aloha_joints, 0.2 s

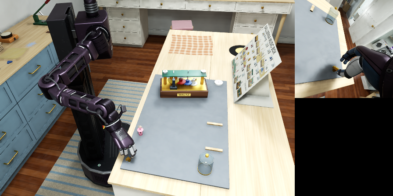R joints 105 131 -106 101 62 -54 31, 189 -639 946, 0 0 -100, 61 -79 0, 25, tips 12 21 105, 20 58 106, 5 58 105, -8 34 55, -18 33 50. Torso joints 682. Base. Camera 245 -1234 1704, 4 77 -64, 99 -9 -5
[1.827, 2.283, -1.844, 1.769, 1.076, -0.942, 0.541, 0.30, 0.012, 0.021, 0.105, 0.020, 0.058, 0.106, 0.005, 0.058, 0.105, -0.008, 0.034, 0.055, -0.018, 0.033, 0.050, 0.682, 0.000, 0.000, 0.000]

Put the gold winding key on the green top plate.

[1.825, 2.284, -1.843, 1.763, 1.072, -0.939, 0.539, 0.31, 0.012, 0.021, 0.105, 0.020, 0.058, 0.106, 0.005, 0.058, 0.106, -0.008, 0.034, 0.055, -0.018, 0.033, 0.050, 0.682, 0.000, 0.000, 0.000]
